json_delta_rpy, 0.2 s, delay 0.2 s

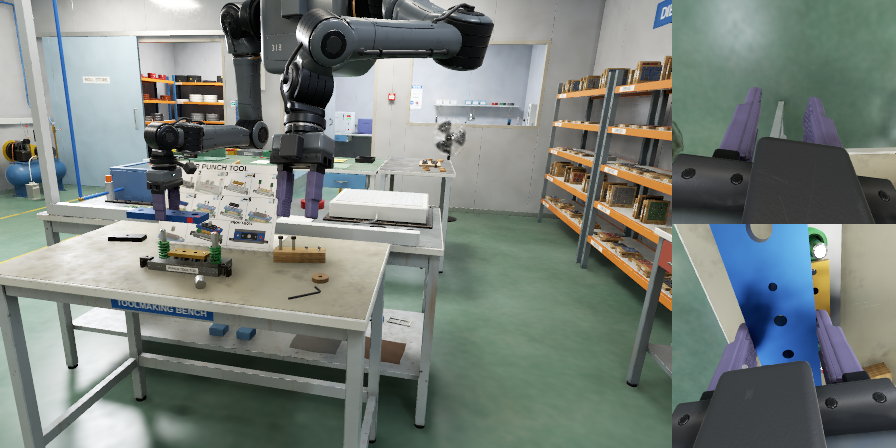R 358 -244 174, 0 -1 -100, -94 -34 0, 56. L 546 337 301, 29 11 -95, 11 -99 -8, 42. Base. Camera 1094 741 463, -83 -50 -26, -52 85 2

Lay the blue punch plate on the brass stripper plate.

{"right": {"position": {"x": 1.4, "y": 9.2, "z": -14.6}, "rotation": {"roll": -0.1, "pitch": -0.2, "yaw": -0.2}, "grip": 0.49}, "left": {"position": {"x": -0.1, "y": 0.3, "z": 0.0}}}
